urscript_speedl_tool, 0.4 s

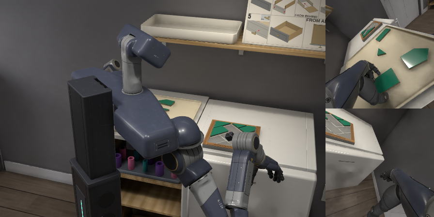R 349 861 1112, 0 100 0, 84 0 54, 96, tips 15 -12 123, 21 106 124, 4 106 125, -13 107 122, -28 104 102. L -147 938 1802, 0 100 0, -93 0 37, 38, tips 15 -11 124, 15 -83 126, 7 -43 74, -10 -40 66, -21 -39 59. Base. Camera 1808, 0 46 89, 100 -1 0

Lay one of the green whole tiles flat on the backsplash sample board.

speedl(in_tool([0.000, 0.000, 0.000, 0.00, 0.00, 0.00]), a=5) # right
rq_move(0) # right
set_thumb([0.000, 0.000, 0.000]) # right
set_index([0.000, 0.000, 0.000]) # right
set_middle([0.000, 0.000, 0.000]) # right
set_ring([0.000, 0.000, 0.000]) # right
set_little([0.000, 0.000, 0.000]) # right
speedl(in_tool([-0.001, -0.002, 0.003, 0.00, 0.00, 0.00]), a=5) # left
rq_move(188) # left
set_thumb([0.000, -0.025, 0.000]) # left
set_index([0.000, 0.024, 0.000]) # left
set_middle([0.000, 0.000, 0.000]) # left
set_ring([0.000, 0.000, 0.000]) # left
set_little([0.000, 0.000, 0.000]) # left
set_base([0.000, 0.000, 0.000])
